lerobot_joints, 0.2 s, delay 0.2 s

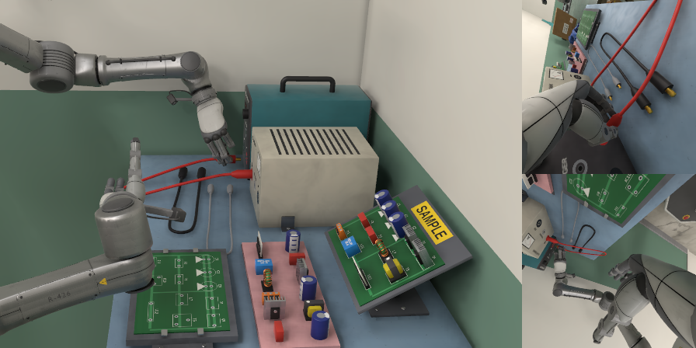R joints 16 13 -14 88 -82 80 -64, 516 19 225, 6 88 47, -26 47 -84, 104, tips 9 -10 133, 25 112 135, 7 113 135, -11 113 131. L joints 34 45 -15 67 76 -71 -101, 720 471 58, 46 16 -87, -1 99 17, 15, tips 16 -34 134, 26 -65 136, 7 -64 134, -11 -46 60. Torso joints 821. Base. Camera 604 -1140 723, 12 91 -40, 99 -11 4
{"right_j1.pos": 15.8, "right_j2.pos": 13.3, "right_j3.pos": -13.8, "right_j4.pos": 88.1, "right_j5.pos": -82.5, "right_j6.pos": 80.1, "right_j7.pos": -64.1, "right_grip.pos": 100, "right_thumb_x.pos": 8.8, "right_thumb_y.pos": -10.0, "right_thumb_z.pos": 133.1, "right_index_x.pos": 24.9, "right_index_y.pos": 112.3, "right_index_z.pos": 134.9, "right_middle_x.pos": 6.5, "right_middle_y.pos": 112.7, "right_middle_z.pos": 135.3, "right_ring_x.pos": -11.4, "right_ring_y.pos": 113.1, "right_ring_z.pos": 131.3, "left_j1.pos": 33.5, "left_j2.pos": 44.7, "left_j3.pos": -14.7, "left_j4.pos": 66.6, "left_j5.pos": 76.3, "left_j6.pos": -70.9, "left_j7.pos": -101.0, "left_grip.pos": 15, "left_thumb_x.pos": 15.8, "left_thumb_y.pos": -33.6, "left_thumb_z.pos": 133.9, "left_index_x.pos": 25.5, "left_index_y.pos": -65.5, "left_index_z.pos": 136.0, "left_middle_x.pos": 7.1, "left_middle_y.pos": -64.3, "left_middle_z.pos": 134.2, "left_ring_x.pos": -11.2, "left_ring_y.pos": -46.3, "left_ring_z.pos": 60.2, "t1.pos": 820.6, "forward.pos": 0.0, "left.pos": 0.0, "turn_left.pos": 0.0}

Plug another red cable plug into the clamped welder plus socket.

{"right_j1.pos": 15.8, "right_j2.pos": 13.3, "right_j3.pos": -13.8, "right_j4.pos": 88.1, "right_j5.pos": -82.5, "right_j6.pos": 80.1, "right_j7.pos": -64.1, "right_grip.pos": 100, "right_thumb_x.pos": 8.8, "right_thumb_y.pos": -9.9, "right_thumb_z.pos": 133.1, "right_index_x.pos": 24.9, "right_index_y.pos": 112.2, "right_index_z.pos": 134.9, "right_middle_x.pos": 6.5, "right_middle_y.pos": 112.7, "right_middle_z.pos": 135.4, "right_ring_x.pos": -11.4, "right_ring_y.pos": 113.0, "right_ring_z.pos": 131.4, "left_j1.pos": 34.6, "left_j2.pos": 44.3, "left_j3.pos": -14.8, "left_j4.pos": 64.9, "left_j5.pos": 76.2, "left_j6.pos": -70.4, "left_j7.pos": -101.6, "left_grip.pos": 0, "left_thumb_x.pos": 15.8, "left_thumb_y.pos": -49.5, "left_thumb_z.pos": 128.8, "left_index_x.pos": 23.5, "left_index_y.pos": -54.1, "left_index_z.pos": 132.0, "left_middle_x.pos": 7.0, "left_middle_y.pos": -60.3, "left_middle_z.pos": 132.4, "left_ring_x.pos": -11.1, "left_ring_y.pos": -46.1, "left_ring_z.pos": 59.9, "t1.pos": 820.6, "forward.pos": -0.1, "left.pos": 0.0, "turn_left.pos": 0.0}
